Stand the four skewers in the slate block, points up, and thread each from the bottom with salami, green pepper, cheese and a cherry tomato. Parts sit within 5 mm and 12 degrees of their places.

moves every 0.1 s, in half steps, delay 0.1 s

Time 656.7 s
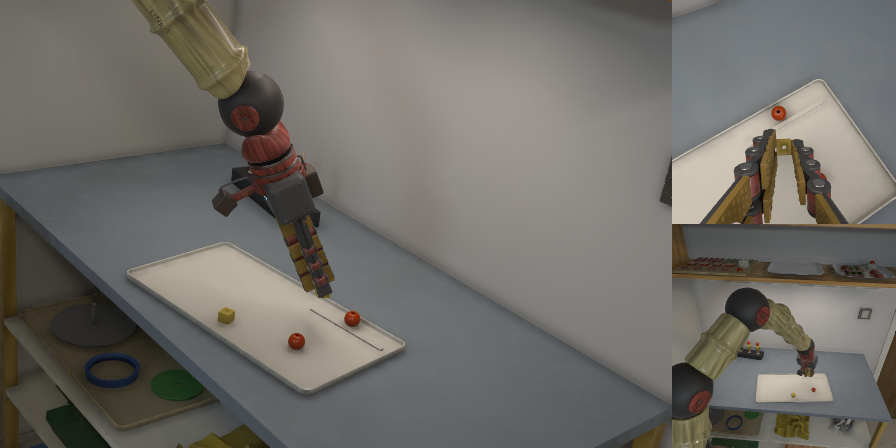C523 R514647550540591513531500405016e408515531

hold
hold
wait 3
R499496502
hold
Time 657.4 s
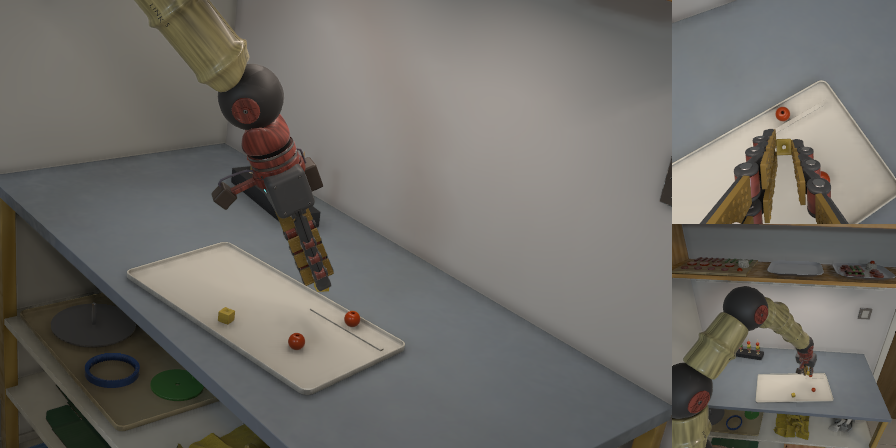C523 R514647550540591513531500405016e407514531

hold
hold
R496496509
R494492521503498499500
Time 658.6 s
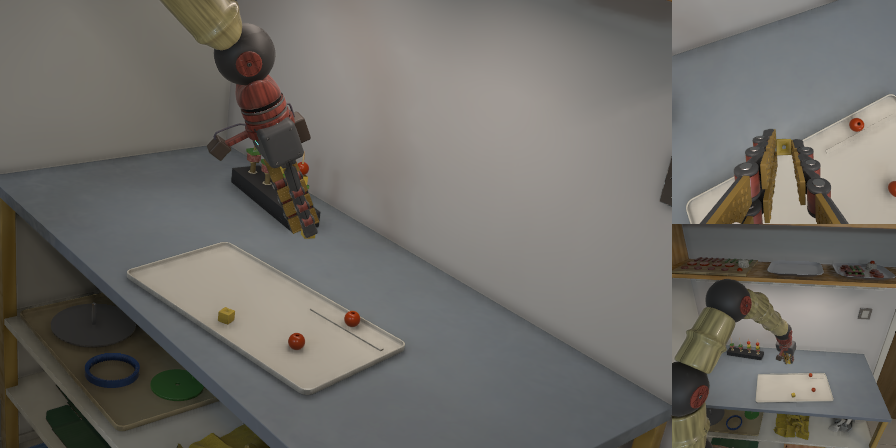C523 R506639585537591517537502407016e402511544

R475474602502492501500
R476474603502492501500
R475474602501494503500
R475474600502494501500
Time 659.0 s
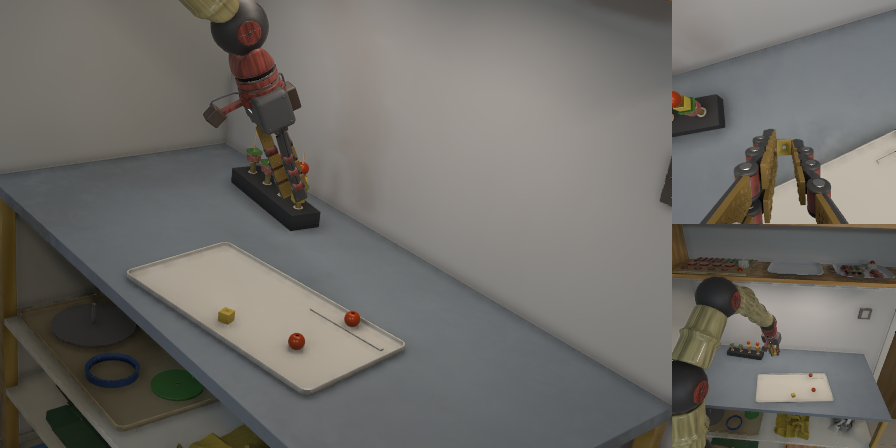C523 R501634607536591519541503409016e400512552

R475474600502492501500
R476474598500492500500
R476474598500494500500
R475474600500494500500
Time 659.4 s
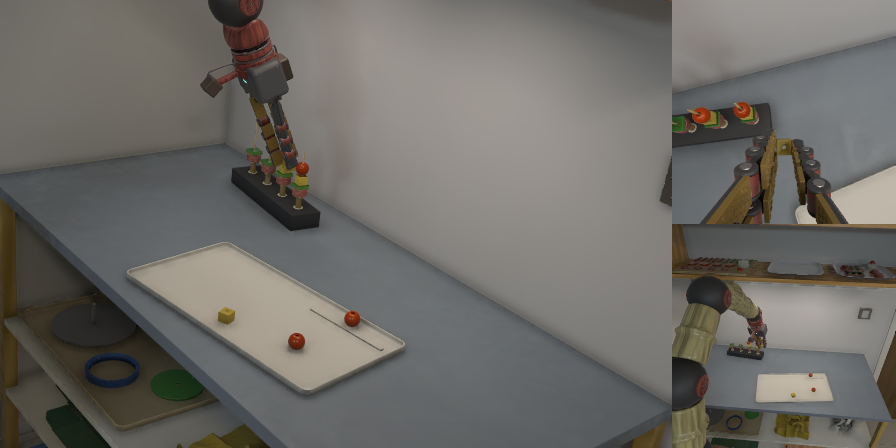C523 R496630629535592520546502411016e398513561

R475474600503492499500
R475474600503492499500
R476472598501494498500
R478474594499494497500
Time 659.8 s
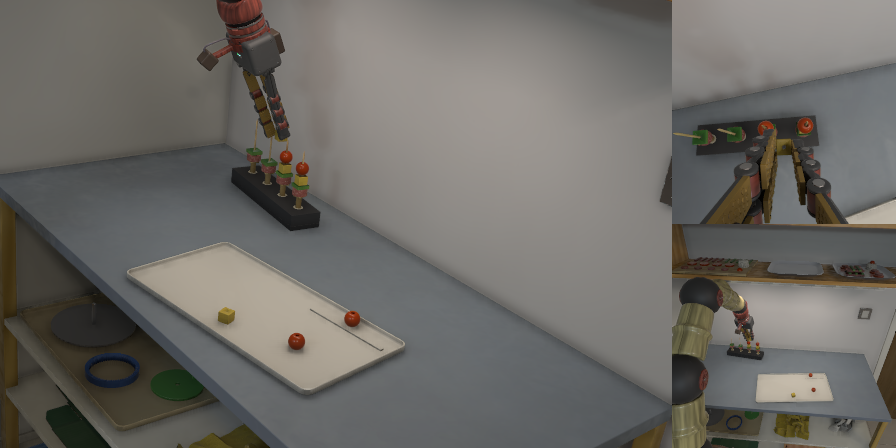C523 R491625651534591521550501413016e398516571

R480478582501496496500
R484482567501496496500
R489484543
R492488525
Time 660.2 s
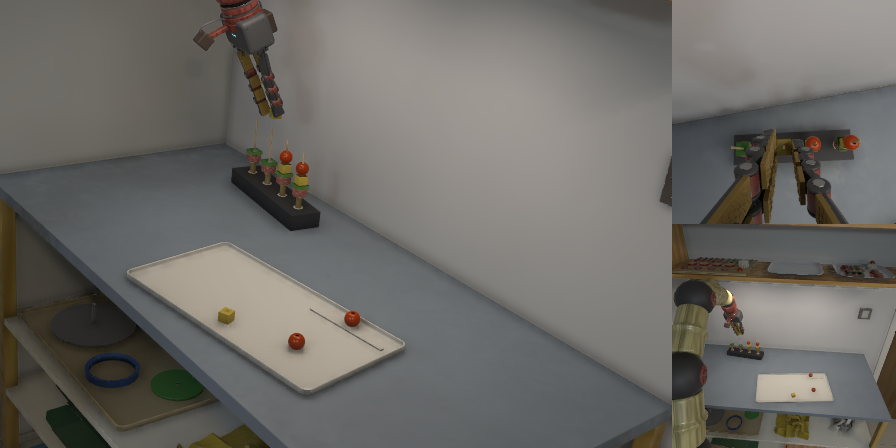C523 R488622666536591522552500415016e397519578

R496494509
hold
hold
hold
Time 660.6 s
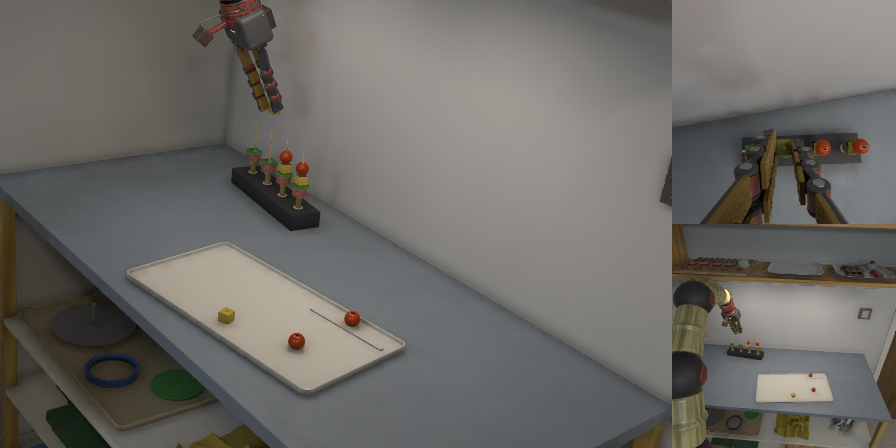C523 R488621667536591522552500415016e397520579

hold
hold
R500496496
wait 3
R500504496
R498514495
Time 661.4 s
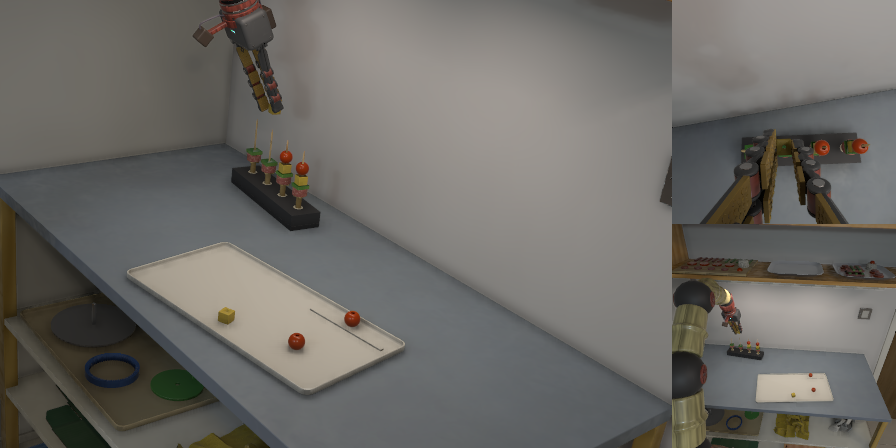C523 R488622667536591522552500415016e397520579

R497524497
R499528497
R499526497
R499520497
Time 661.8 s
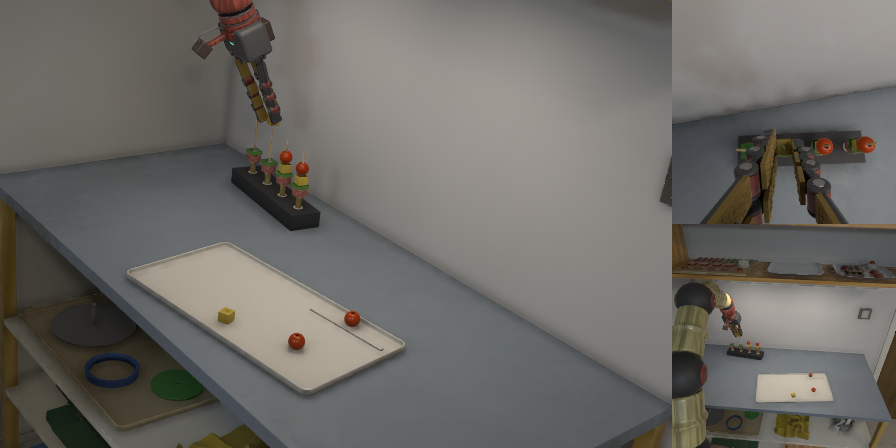C523 R488628667536591522552500415016e398522580

R499520497
R499528497
R497546497
R497564497
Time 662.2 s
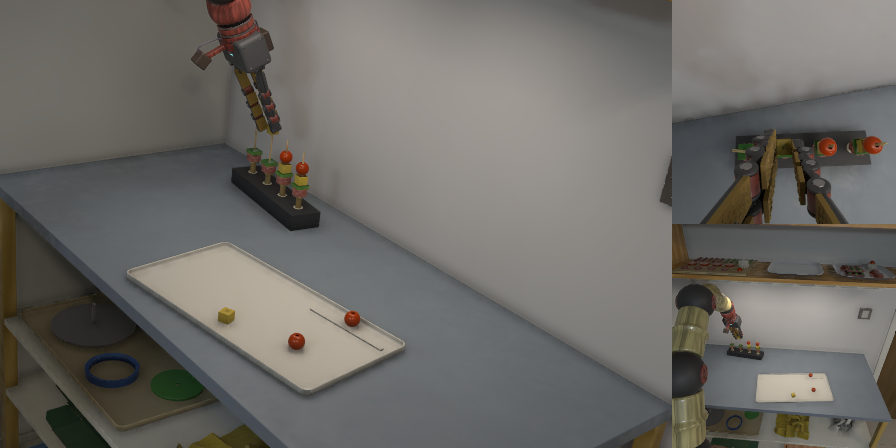C523 R488633667536590523552501415016e399524581

R498566495
R498554495
R498540495
R496530494497500501511
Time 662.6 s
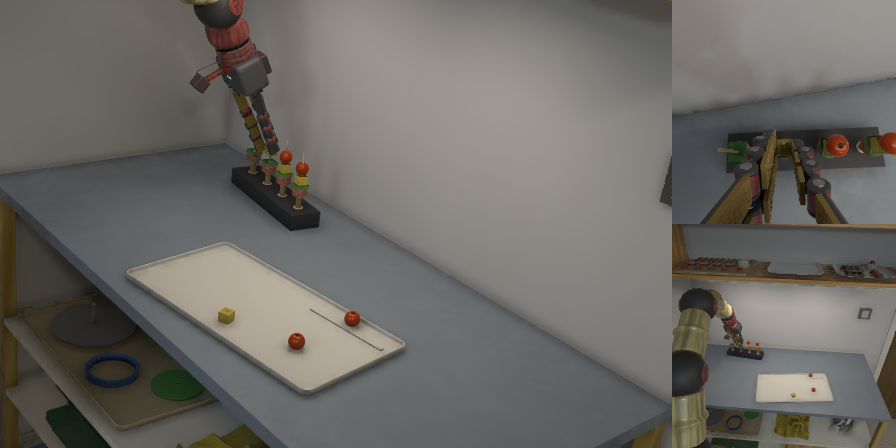C523 R488643667536590523552500415016e401528583

hold
R497506497
R498498495
R498496495
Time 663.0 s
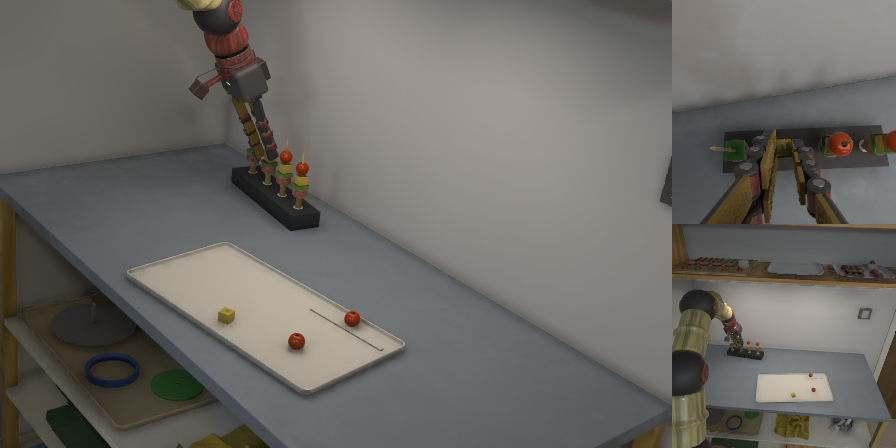C523 R488644667536591522552500415018e401529584

R499494497
hold
hold
hold
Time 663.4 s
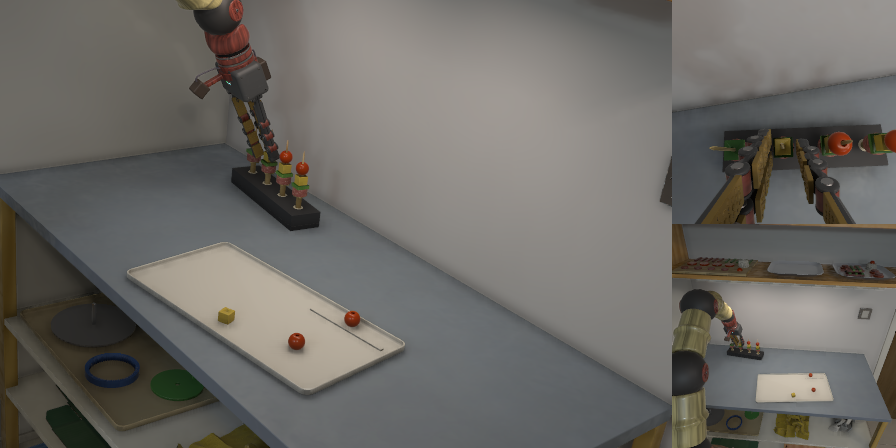C523 R488644667536591522552500415027e401528584

R499496497
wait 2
R497486497
R492476493
R476470484
R459472473
R449474467
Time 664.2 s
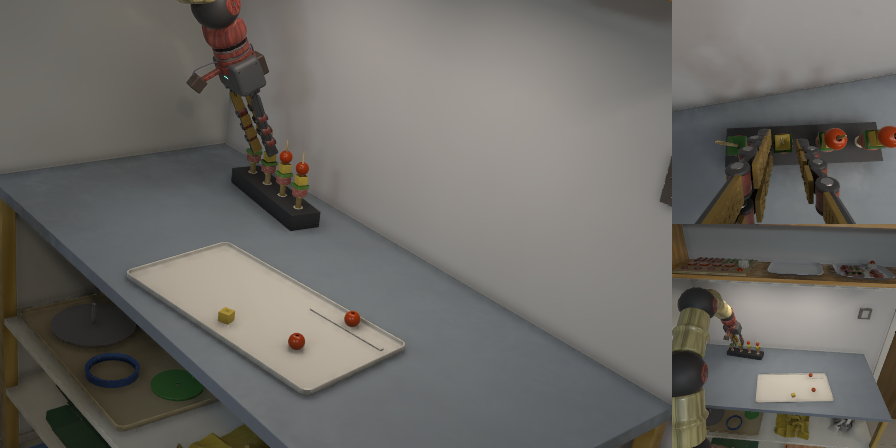C523 R484640665536591522552500415027e397523580

R447478460
R459486447495496502500
R474492431490492503500
R486502411487490506500
